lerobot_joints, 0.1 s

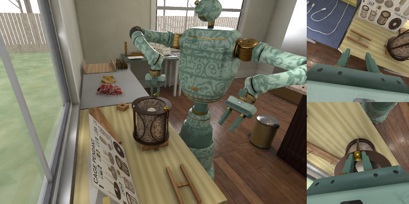R joints 107 28 -116 107 -106 80 -160, 423 -114 270, 0 0 -100, -52 85 0, 24. L joints 67 78 -77 118 -132 53 14, 484 337 283, 59 -22 -78, -35 -94 0, 47. Torso joints 429. Base. Camera 1152 499 698, -68 -58 -45, -66 75 2
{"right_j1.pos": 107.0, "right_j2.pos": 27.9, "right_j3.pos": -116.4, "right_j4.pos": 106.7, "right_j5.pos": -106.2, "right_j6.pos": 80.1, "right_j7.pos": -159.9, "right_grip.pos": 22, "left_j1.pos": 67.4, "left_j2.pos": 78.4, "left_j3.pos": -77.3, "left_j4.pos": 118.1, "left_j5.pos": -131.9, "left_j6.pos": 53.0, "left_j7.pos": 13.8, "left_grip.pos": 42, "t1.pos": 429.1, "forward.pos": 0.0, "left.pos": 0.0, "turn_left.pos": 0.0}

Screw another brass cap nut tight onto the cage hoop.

{"right_j1.pos": 106.0, "right_j2.pos": 28.5, "right_j3.pos": -115.2, "right_j4.pos": 106.7, "right_j5.pos": -107.4, "right_j6.pos": 81.3, "right_j7.pos": -143.3, "right_grip.pos": 0, "left_j1.pos": 67.5, "left_j2.pos": 78.4, "left_j3.pos": -77.3, "left_j4.pos": 118.1, "left_j5.pos": -131.9, "left_j6.pos": 53.0, "left_j7.pos": 13.8, "left_grip.pos": 42, "t1.pos": 429.1, "forward.pos": 0.1, "left.pos": 0.0, "turn_left.pos": 0.0}
